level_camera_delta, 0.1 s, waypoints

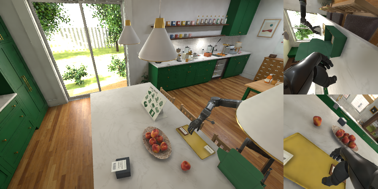R 514 948 811, 1 100 0, -91 0 -41, 74, tips 15 2 125, 21 91 126, 4 91 125, -13 92 122, -27 93 108. L 815 918 220, -67 69 -27, 37 0 -93, 31, tips 15 -24 125, 21 -70 126, 4 -70 125, -13 -70 122, -27 -72 109. Base. Camera 1042, -1 53 85, 100 1 0

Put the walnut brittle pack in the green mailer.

R437506579500499500501t500500500i500500500m500500500r500501500l500501499 L500500500500499500501t499500499i500499499m500500500r500500500l500500500 B500500500
